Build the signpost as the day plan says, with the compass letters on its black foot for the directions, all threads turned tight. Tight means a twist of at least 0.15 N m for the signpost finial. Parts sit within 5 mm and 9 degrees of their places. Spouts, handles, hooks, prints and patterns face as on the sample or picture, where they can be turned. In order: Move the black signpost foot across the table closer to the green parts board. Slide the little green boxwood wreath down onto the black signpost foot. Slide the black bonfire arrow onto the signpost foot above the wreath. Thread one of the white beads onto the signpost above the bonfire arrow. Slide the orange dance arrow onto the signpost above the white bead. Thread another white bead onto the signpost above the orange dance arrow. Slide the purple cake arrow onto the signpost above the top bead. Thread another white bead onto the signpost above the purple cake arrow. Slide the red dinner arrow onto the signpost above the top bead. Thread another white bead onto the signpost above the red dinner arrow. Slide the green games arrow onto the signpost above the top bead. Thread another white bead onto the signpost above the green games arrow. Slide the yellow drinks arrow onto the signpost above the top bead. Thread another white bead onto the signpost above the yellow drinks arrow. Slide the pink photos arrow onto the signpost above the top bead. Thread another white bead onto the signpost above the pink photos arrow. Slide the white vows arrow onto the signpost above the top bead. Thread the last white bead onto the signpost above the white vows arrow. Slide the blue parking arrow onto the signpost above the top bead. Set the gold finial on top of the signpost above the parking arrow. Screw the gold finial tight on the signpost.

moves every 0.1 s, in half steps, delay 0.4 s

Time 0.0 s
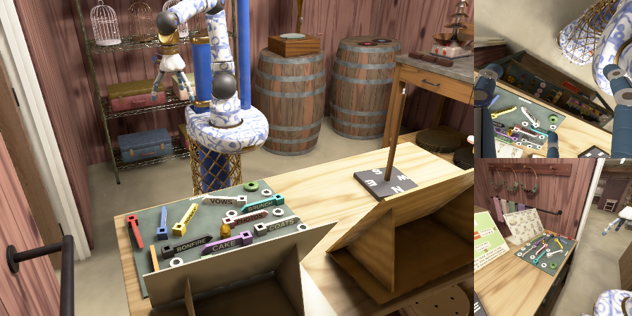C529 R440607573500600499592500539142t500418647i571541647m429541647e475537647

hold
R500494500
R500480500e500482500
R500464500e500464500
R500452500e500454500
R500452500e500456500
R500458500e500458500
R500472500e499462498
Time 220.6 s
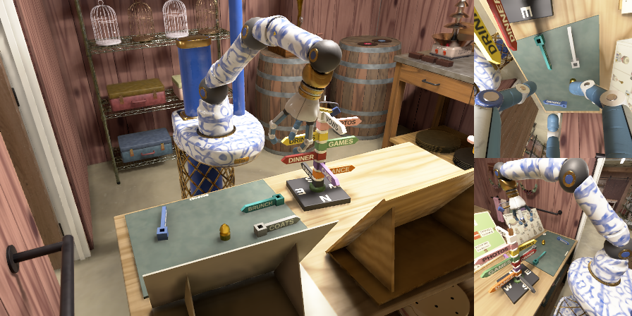C529 R528614471470594513471504404055t500466647i529517647m468519647e512550536

R427560443498438507500
R429562445497438505500
R429560445497438505500
R429560445497438505500
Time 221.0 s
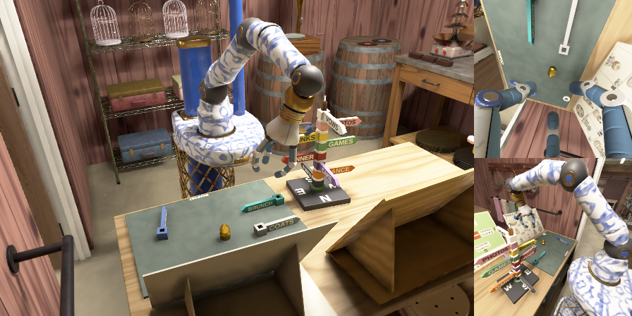C529 R513626459463593498515504401052t500466647i529517647m471517647e508550534

R429562445497438505500
R427562446495438504500
R427562446494438502500
R425564447493438504500
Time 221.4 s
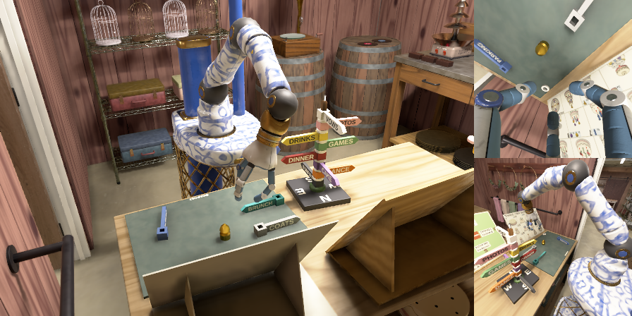C529 R498638446464591480556504417052t500466647i529517647m471517647e502550530

R425562447493438504500
R427562449494438502500
R427560449493442501500
R438548460494456499500
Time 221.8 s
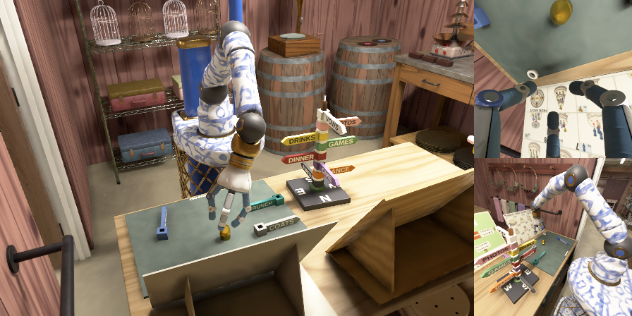C529 R483651434473589464586505449052t500466647i529517647m471517647e491552524

R456534472494472499500
R480516485496488498500
R493506495
hold
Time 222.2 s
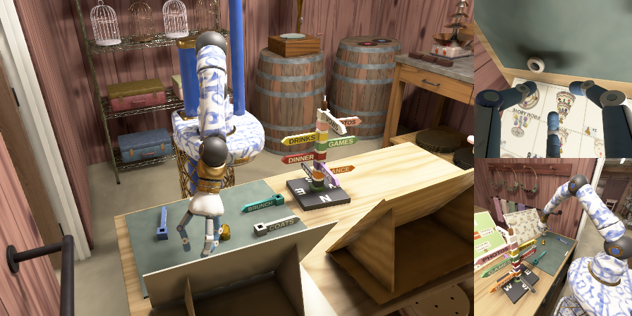C529 R469664423489587452599506488052t500466647i529517647m471517647e471559516

hold
Rt500478500i491494502m493503500
Ri490494501
Rt500483499i489493500
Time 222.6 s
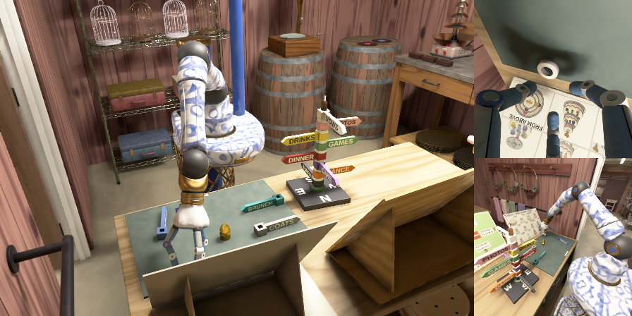C529 R465667420493586449600505496052t500466647i529517647m471517647e467561515

Ri486492497
Ri486492497
Ri486492496
Ri490494496
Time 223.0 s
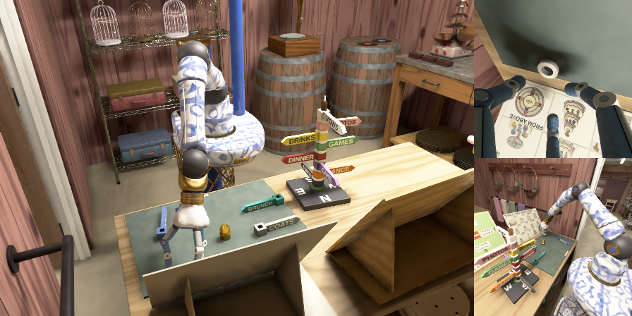C529 R465667420494586449600505496063t500445647i520512648m465520647e467561515

hold
hold
hold
hold
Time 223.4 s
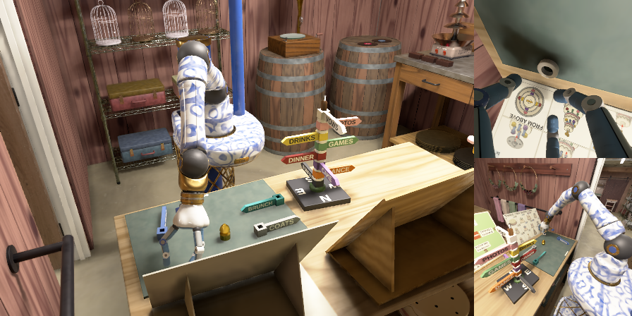C529 R465667420494586449600505496053t500444646i505503644m464520647e467561515

R500502500
hold
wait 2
R501526502500498500500
R501552502
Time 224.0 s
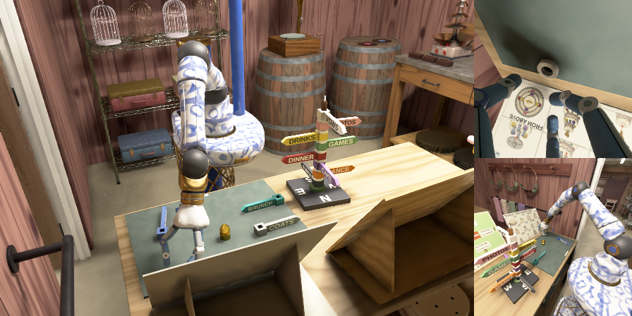C529 R465667420494586449600505496051t500444646i502501643m464520647e467561515

R500556500
R500538500
R498518501
hold
R500502500
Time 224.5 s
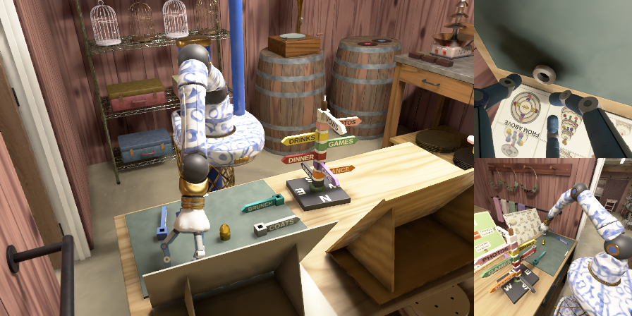C529 R465674420494586449600505497051t500444646i502501643m464520647e468566512

R500502500i501500501
Rt500512500
Rt500513500i502501502
Rt500514499i503501502
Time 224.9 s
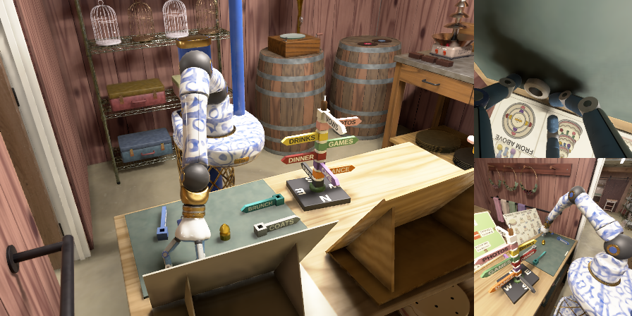C529 R465677421494586449600505497050t500444646i501501642m464520647e468567511

Rt500514498i504501502
Rt500514498
Rt500514498i505499502
Ri506497501
Rt500512498i506496501
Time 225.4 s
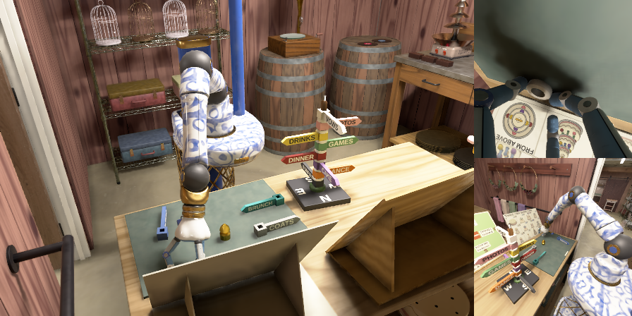C529 R465677421494586449600505497044t500454646i501502643m464520647e468567511

Ri505495501
Rt500511499i504495501
hold
hold
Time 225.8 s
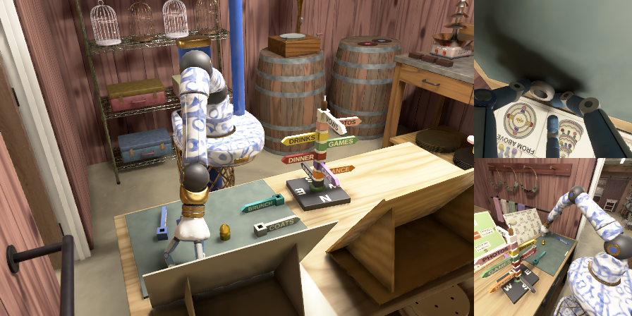C529 R465677421494586449600505497043t500458646i502504643m464520647e468567511

hold
R503504500t500502500i503496501
R503502500
R503498500
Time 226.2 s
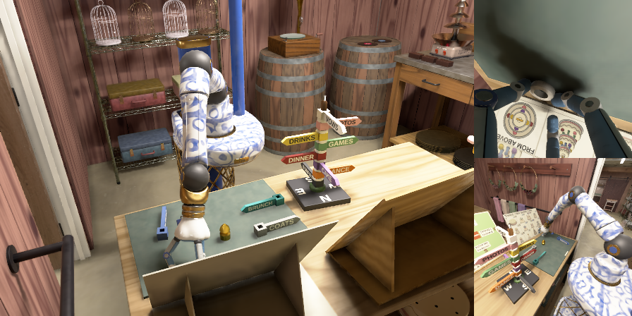C529 R465677421494586449600505497043t500458647i502504643m464520647e468567511

R500490500
R500466500t500504499i502497500
R501440502i499497498
R512414508
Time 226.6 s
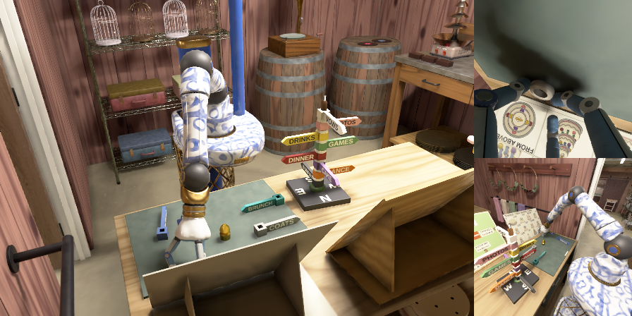C529 R465677421494586449600505497044t500457647i503503644m464520647e468567511

R520400518
R534394526
R541396534
R547402539
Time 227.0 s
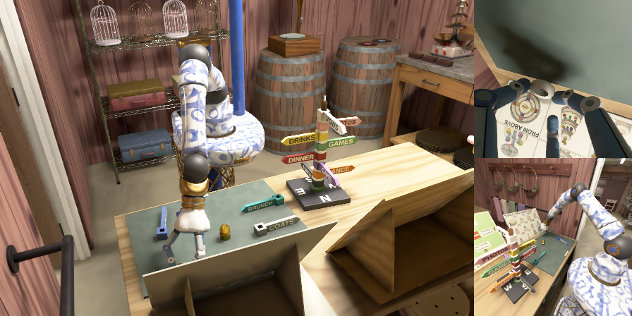C529 R466666421494586449600505497044t500457647i505504644m464520647e467560515

R553402545
R558410548
R562412550
R563416554
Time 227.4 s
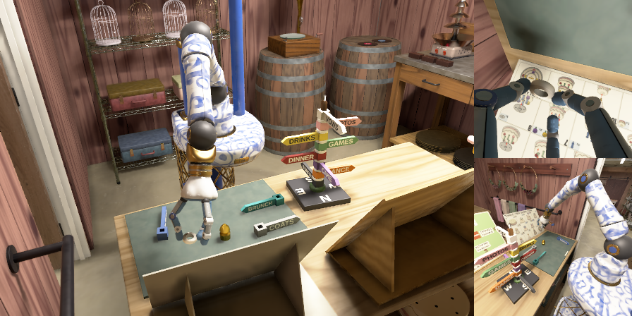C529 R474644428494586449600505497044t500457647i504504644m464520647e470546527

R566420557
R570424559
R572428560
R572432562
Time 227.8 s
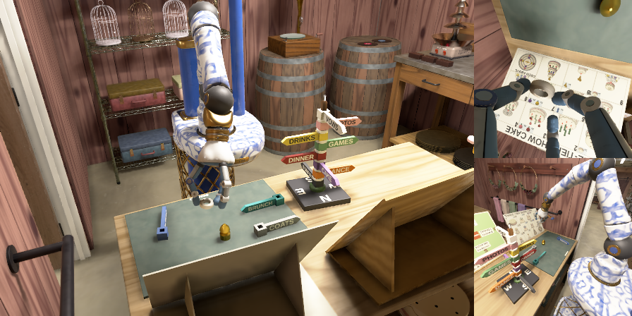C529 R486626438494586449600506497044t500457647i504504644m464520647e475536541

R575434565
R576438567
R578444566
R580448569
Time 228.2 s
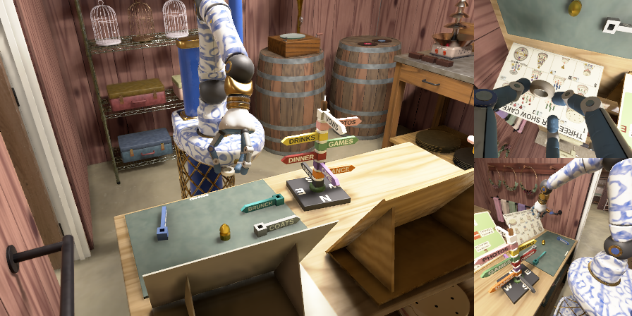C529 R500611451494586449600506497044t500457647i504504644m464520647e478529555

R581452570
R583456572
R583458572
R585462575
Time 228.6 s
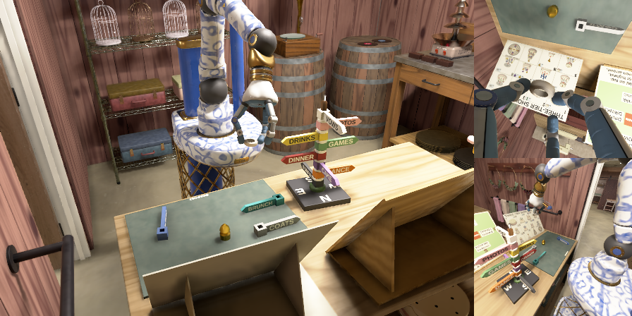C529 R516599466494586449600506497044t500457647i504504644m464520647e480526566

R585468575
R586474577
R585480575
R584486576
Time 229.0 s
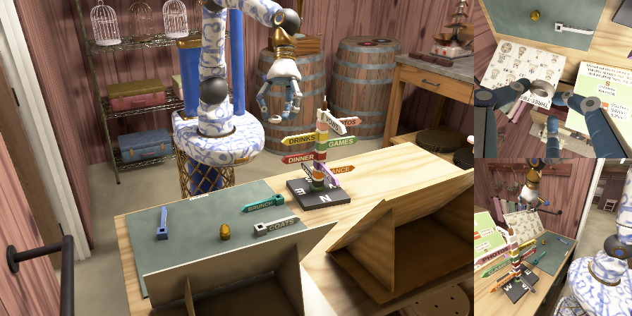C529 R532591481494586449600506497044t500457647i504504644m464520647e482525572

R585490578
R586496577
R582502575
R565504560
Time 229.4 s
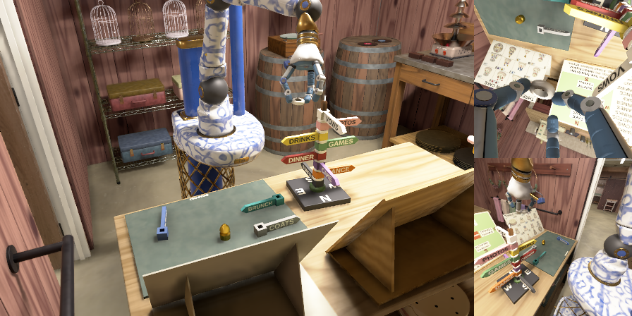C529 R550586498494586449600506497044t500457647i504504644m464520647e486525572

R546504543
R523504522
R509502508
hold
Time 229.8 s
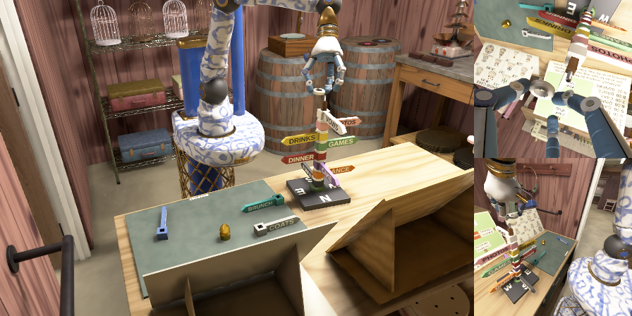C529 R566586513493586450600506497044t500457647i504504644m464520647e493527569

hold
hold
hold
R499518498500500497500
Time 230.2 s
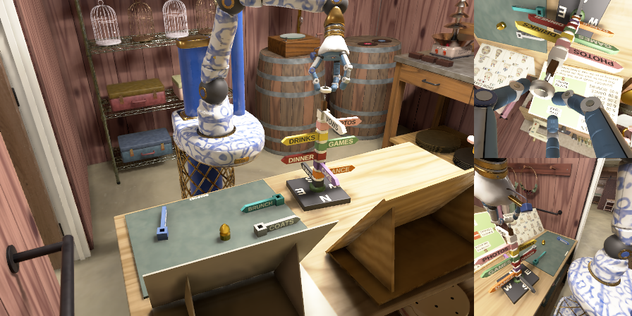C529 R569586516494586450600506497044t500457647i504504644m464520647e495528569

R497536497498500494500
R497538497
R500528500
R500524500
R500524500
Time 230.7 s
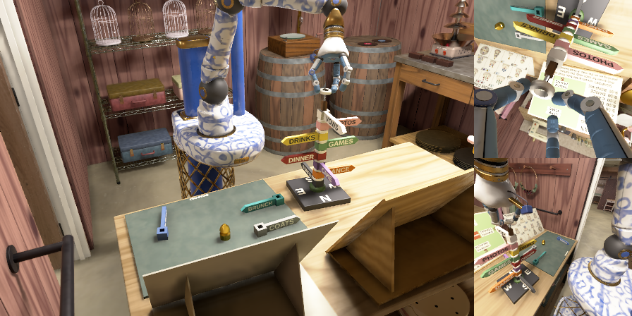C529 R569590515495586449600504497044t500457647i504504644m464520647e494527569

R498522501
R500522500
R500522500
R500522500
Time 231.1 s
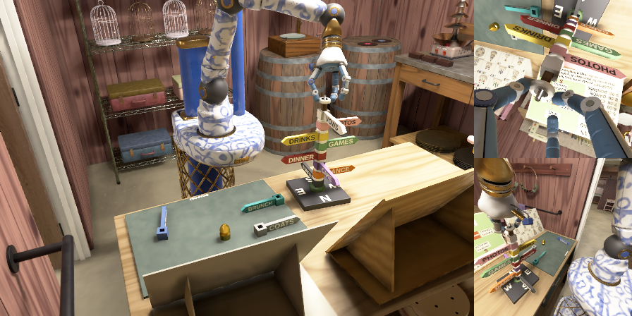C529 R569596515496586449600503497044t500457647i504504644m464520647e495528569

R500514500
hold
hold
hold
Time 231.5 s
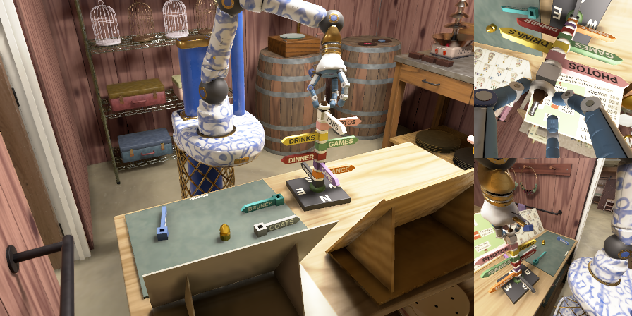C529 R569601515496586449600503497044t500457647i504504644m464520647e495528568

Rt500491501i502501500m502500500
hold
Rt500491500
Rt500493499i502501500
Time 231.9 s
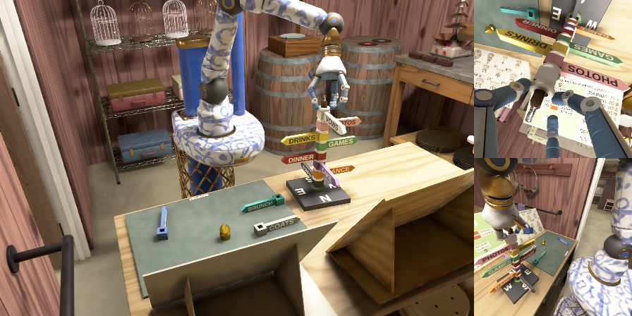C529 R569601515496586449600503497044t500457647i504504644m464520647e495528568

Ri503501500
Rt500499499
Ri503501500
Ri503501501
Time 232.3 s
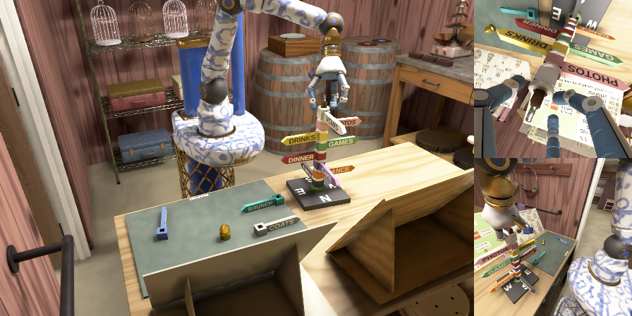C529 R569601515496586449600503497052t500446647i506505644m466520647e495528568

Ri504501501
Ri504502501
hold
Ri504502501
R500498503i510506502
R497484518
R495470538
R487466563502500499500
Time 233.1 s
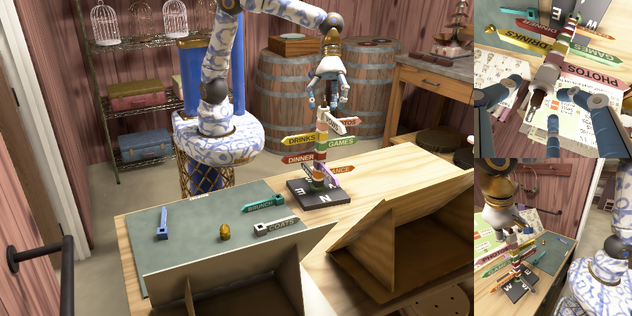C529 R569601515496586449600503497057t500445646i513508645m466520647e495528568

R473474574503498500500
R443500560504498499500
R416526536506496501500
R400542505506496501500
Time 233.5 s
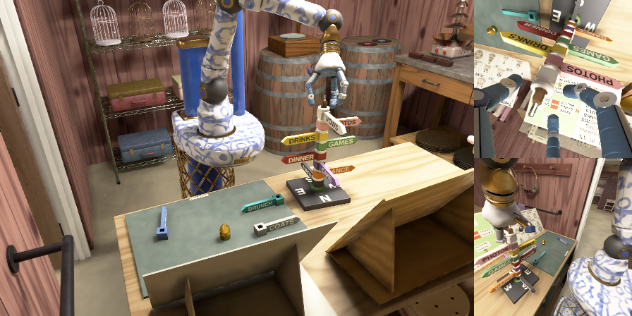C529 R568597521496586449600503498064t500445646i522513646m466520647e492526572

R398548483507496499500
R401550471508496501500
R405548464507496502500
R406548458506496501500
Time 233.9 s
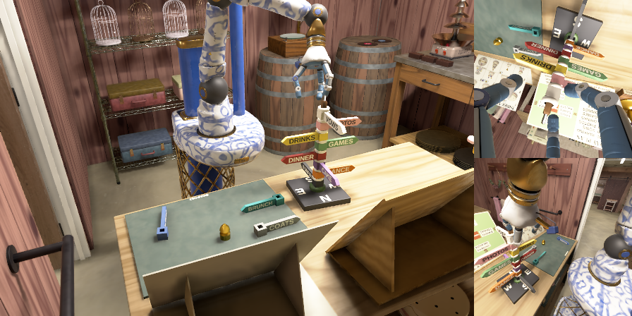C529 R555599531498587451600503500065t500445646i523513647m466520647e480524585

R406548455506496501500
R407546453506496501500
R408546451506496501500
R410548450506496501500
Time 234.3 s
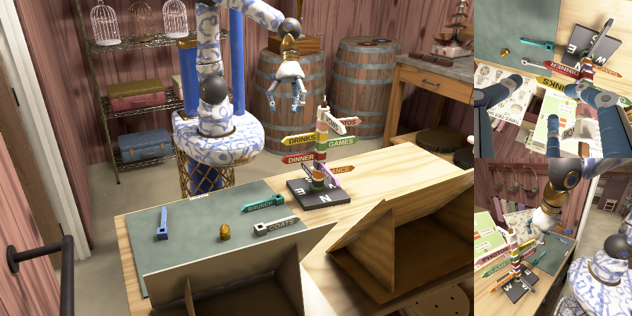C529 R535610524499589455600503503065t500445646i523513647m466520647e471524594

R410548450504496502500
R410548447504496502500
R411548446504496502500
R411548446504496502500
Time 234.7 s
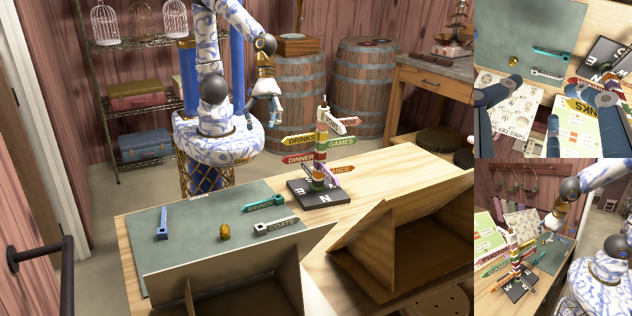C529 R516620514501591459600502507065t500445646i523513647m466520647e469524594

R411548446504496502500
R411548446504496502500
R412550443504496502500
R410550442504496502500
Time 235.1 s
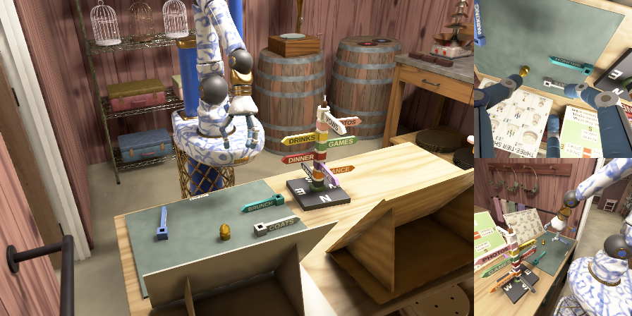C529 R498630503502593462599502510065t500445646i523513647m466520647e471523586

R412550443504496502500
R411550446504496502500
R413552445504496502500
R413552445506496501500
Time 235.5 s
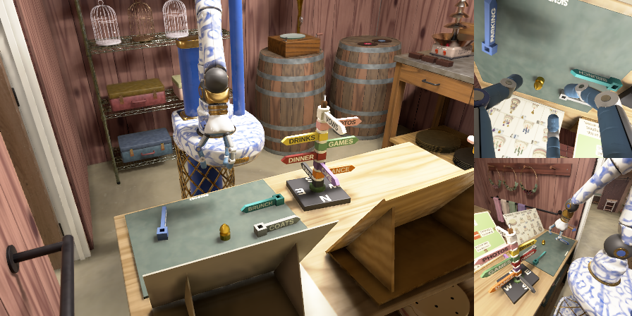C529 R480640492503594465599502513065t500445646i523513647m466520647e476525569

R413552448506494501500
R415552451504494502500
R418552454504496502500
R434544464503498500500
